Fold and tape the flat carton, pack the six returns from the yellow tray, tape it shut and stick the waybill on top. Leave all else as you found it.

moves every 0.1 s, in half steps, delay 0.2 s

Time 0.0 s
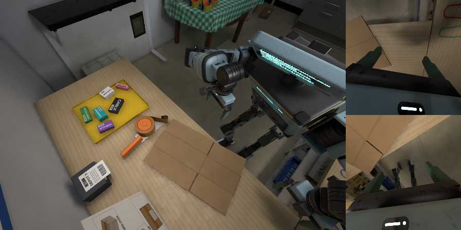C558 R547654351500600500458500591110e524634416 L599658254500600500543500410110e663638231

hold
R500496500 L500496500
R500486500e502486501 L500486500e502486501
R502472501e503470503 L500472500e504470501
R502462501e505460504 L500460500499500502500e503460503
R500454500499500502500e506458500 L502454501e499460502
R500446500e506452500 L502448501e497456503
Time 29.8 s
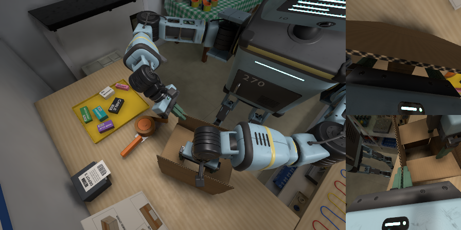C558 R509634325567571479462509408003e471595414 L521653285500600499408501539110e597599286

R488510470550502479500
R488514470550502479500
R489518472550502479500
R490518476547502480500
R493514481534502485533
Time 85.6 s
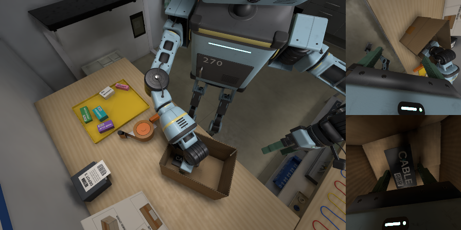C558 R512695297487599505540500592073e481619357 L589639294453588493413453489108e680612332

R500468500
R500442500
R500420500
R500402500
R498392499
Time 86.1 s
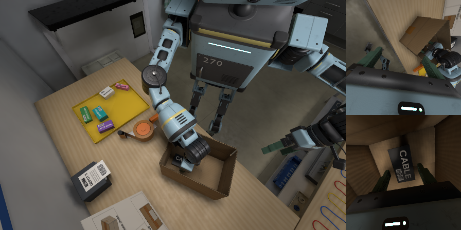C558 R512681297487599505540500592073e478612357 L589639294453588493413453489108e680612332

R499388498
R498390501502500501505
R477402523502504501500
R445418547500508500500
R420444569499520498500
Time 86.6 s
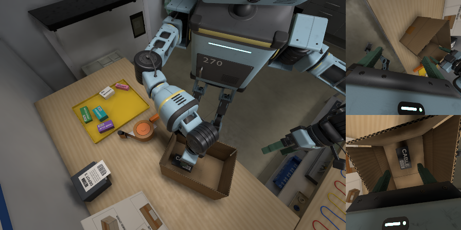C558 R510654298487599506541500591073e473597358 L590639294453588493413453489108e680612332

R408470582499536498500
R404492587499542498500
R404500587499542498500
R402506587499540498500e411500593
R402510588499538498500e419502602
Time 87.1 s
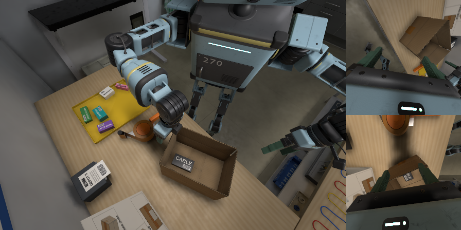C558 R486646319491599506566502576078e445593378 L589639294453588493413453489108e680612332

R404514589501536498503e428510606
R404518587501536498500e438516609
R405520585501534498496e447518612
R404520587501532498500e460516611
R405520585502532499500e468516612
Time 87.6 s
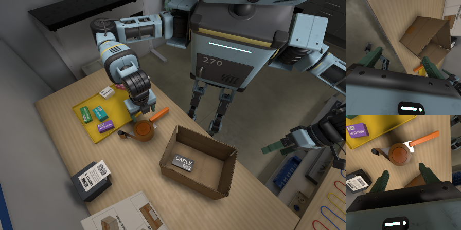C558 R460650343495600507587501549077e426596407 L589640294453588493413453488108e680613332

R405524585502534501500e479514610
R407528584502532501500
R406522581500532500500
R405532585502534499504
R407528584501534498500
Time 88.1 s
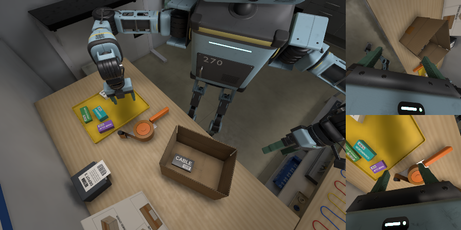C558 R434656366499600509598500520077e421600437 L589639294453588493413453489108e680612332

R407532584502536501500
R407534584502538501500
R410536580502540501500
R410540580502544501500
R418542574504550499500
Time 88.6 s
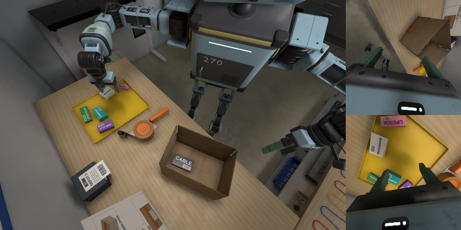C558 R406667391503599510598499481081e424603458 L589639294453588493413453489108e680612332

R427544566506554500500e508508517
R449540546506548502500e503508505
R472530525504540501500e500506500
R489514509502526501500
R497508503
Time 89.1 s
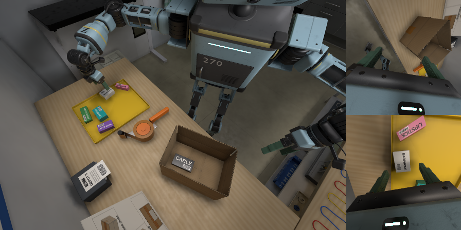C558 R392676404508599511582499443081e425604463 L589639294453588493413453489108e680613332

hold
hold
R503520497
R504542495
R502554494
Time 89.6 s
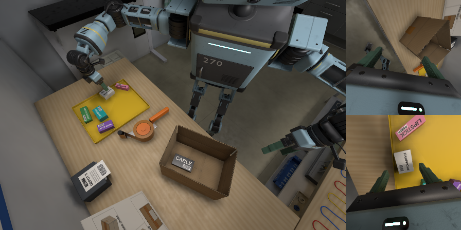C558 R392678404509599511580500440081e425605462 L589639294453588493413453489108e680613332

R501554496
R502546499
R502536501
R500520500
hold
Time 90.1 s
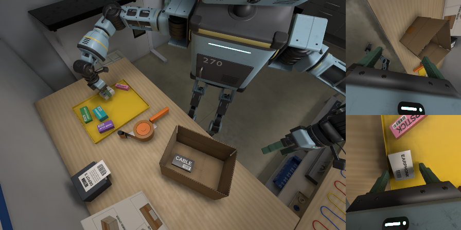C558 R393691403509599511580500440081e424606458 L589639294453588493413453489108e680613332

R500500500
R500500500500500500468
hold
hold
hold
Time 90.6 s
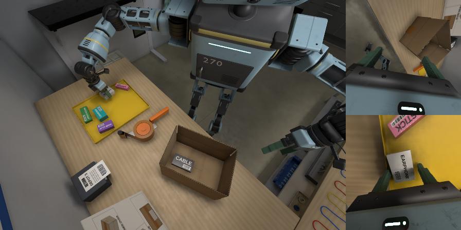C558 R392692403509599511580500440059e424606457 L589639294453588493413453489108e680613332

hold
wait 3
R509478490
R521454477500504500500
R543434458498512501500
R563424441494520500500
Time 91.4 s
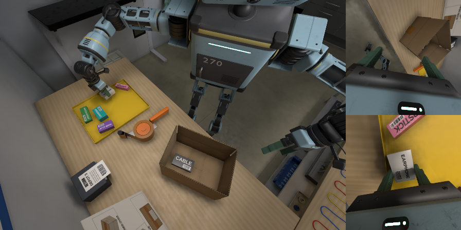C558 R395688401509599511579500439054e424606458 L589639294453588493413453489108e680613332

R575426428490532497500
R583432422491542495500
R588438417491544495500
R591442416493542496500
R593446416495538496500e487488451
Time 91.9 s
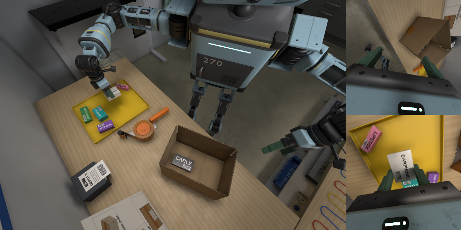C558 R415668382512599500557493418054e423604457 L589639294453588493413453489108e680613332

R595448417495534495500e488480440
R593452416497532495500
R596458419499530496500
R596456417499528498500
R596460417499528498500
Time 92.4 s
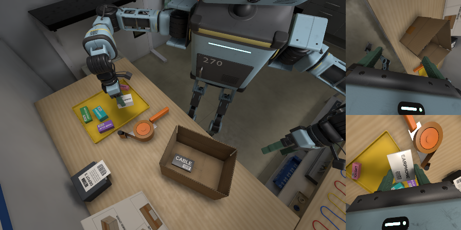C558 R440655359514599493528489405054e421600439 L589639294453588493413453489108e680613332

R598464418499526496500
R600466418501524496500e521470391
R598468420503524497500
R600470418503524497500
R600474418501522496500
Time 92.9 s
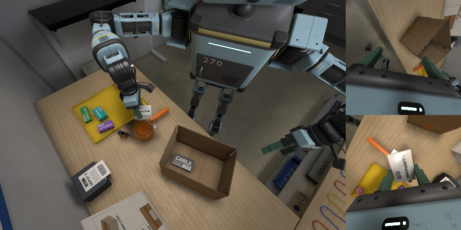C558 R467645337514599490504490401054e425593411 L589639294453588493413453489108e680612332

R602476419501522498500
R602478419502522499500e569472397
R604480420504522499500
R604484420504522499500
R604490421504522499500
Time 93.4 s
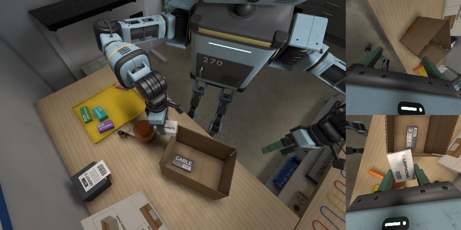C558 R495638315514599491483493402054e442587382 L589639294453588493413453489108e680612332

R606494422504522499500
R605498424506522500500
R601506429506520500500
R591514437504514499500
R567522455500508500500
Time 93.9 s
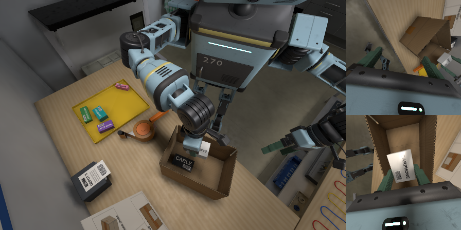C558 R527638292513599495462500407054e473586360 L589639294453588493413453489108e680612332

R541524472
R516516488
R503506497
hold
hold
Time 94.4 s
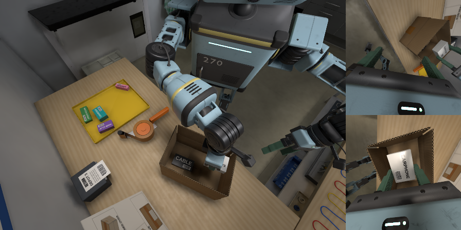C558 R535642287513599494460500408054e486590355 L589639294453588493413453489108e680612332

R498528499
R496560499
R496596499
R496616499500498500500
R499632502
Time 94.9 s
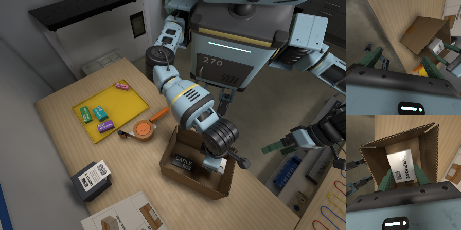C558 R534657287513599495460500408054e485596355 L589639294453588493413453489108e680612332

R500630500
R502620501
R502598501
R500566500
R499538502
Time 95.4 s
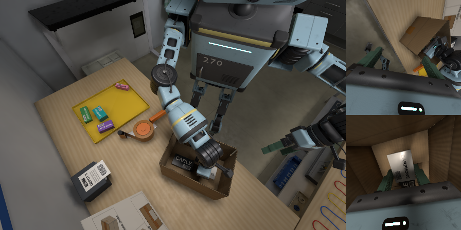C558 R534689287513599495461500408054e489614354 L589639294453588493413453489108e680612332

R500516500
hold
hold
hold
R500500500500500500500
hold
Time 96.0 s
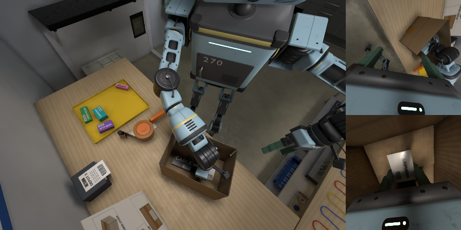C558 R534691287513599494461500408054e490617355 L589639294453588493413453489108e680612332

hold
hold
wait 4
R500500500500500500519
hold
hold
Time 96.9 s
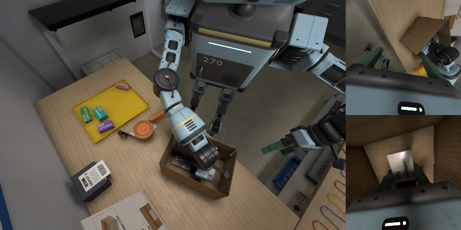C558 R534691287513599494461500408054e490617355 L589639294453588493413453489108e680612332

hold
hold
R500486500
R500462500
R498426499
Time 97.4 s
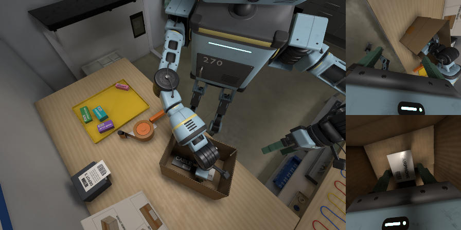C558 R534691287513599494461500408073e490617355 L589639294453588493413453489108e680612332

R498396499
R498374499
R502366501502500501500
R483372510
R454386522502502501503
